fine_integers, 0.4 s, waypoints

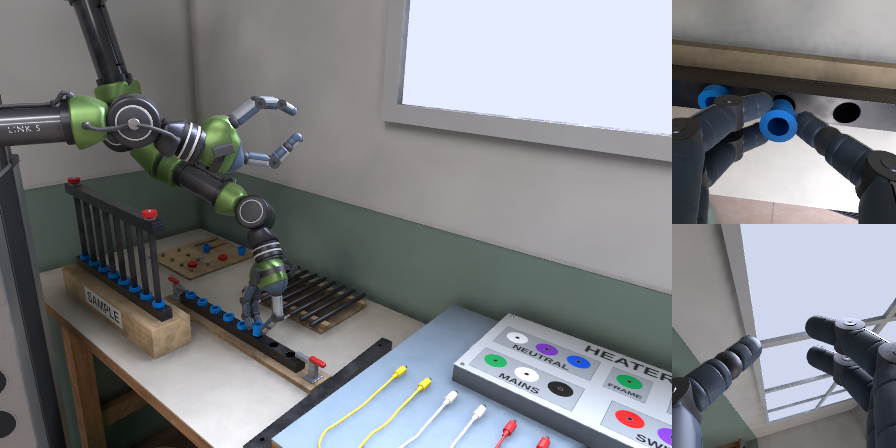R 405 -222 501, 97 0 25, -25 0 97, 30, tips 0 -24 146, 12 23 147, -12 23 147. L 373 -102 63, -19 -2 -98, 47 -88 -7, 14, tips 0 15 144, 12 -16 146, -12 -16 146. Base. Camera 191 -1000 619, 34 88 -34, 94 -35 3
40466,-22207,50136,10204,10160,13176,2998,0,-2417,14565,1151,2291,14668,-1151,2291,14668,37305,-10209,6298,-30086,-7599,3031,1358,0,1453,14409,1152,-1580,14587,-1151,-1649,14608,0,0,0

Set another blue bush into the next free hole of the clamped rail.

40449,-22202,50144,10195,10159,13176,3002,0,-2448,14582,1152,2321,14676,-1151,2321,14676,37545,-10065,5995,-30086,-7605,3011,0,0,-892,13270,1152,616,13596,-1151,659,13574,5,-5,0
